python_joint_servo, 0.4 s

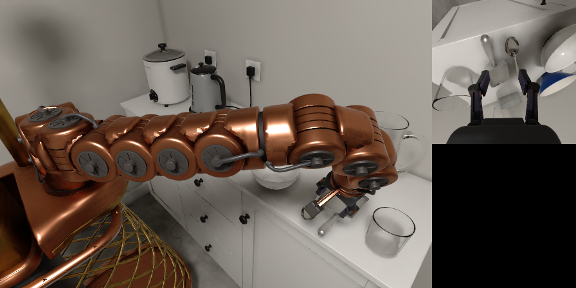R joints 94 28 -21 -2 28 33 -39, 475 -551 97, 34 24 -91, 10 95 29, 58. Torso joints 590. Camera 12 -690 570, 52 64 -57, 74 -67 -7
arm.servo_j([1.649, 0.497, -0.363, -0.032, 0.488, 0.575, -0.688])
arm.gripper.move(0.058)
torso.move(0.590)

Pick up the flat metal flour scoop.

arm.servo_j([1.692, 0.505, -0.392, -0.032, 0.422, 0.546, -0.801])
